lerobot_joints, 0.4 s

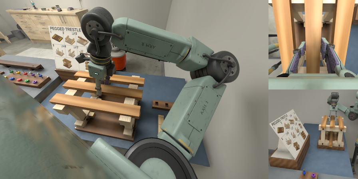R joints 14 108 -56 124 -57 91 9, 385 314 271, -9 23 -97, 93 36 0, 45. Torso joints 607. Base. Head 31 49. Camera 223 41 574, 56 34 -75, 52 -85 0
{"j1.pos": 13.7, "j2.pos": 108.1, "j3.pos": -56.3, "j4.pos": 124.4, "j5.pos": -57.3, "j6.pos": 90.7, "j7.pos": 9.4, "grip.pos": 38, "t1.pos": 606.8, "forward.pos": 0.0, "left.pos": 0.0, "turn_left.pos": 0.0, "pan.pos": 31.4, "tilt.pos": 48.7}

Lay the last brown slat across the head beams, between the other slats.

{"j1.pos": 13.8, "j2.pos": 107.7, "j3.pos": -56.7, "j4.pos": 124.9, "j5.pos": -57.8, "j6.pos": 90.3, "j7.pos": 9.5, "grip.pos": 28, "t1.pos": 606.8, "forward.pos": -0.2, "left.pos": 0.1, "turn_left.pos": 0.0, "pan.pos": 31.3, "tilt.pos": 48.7}
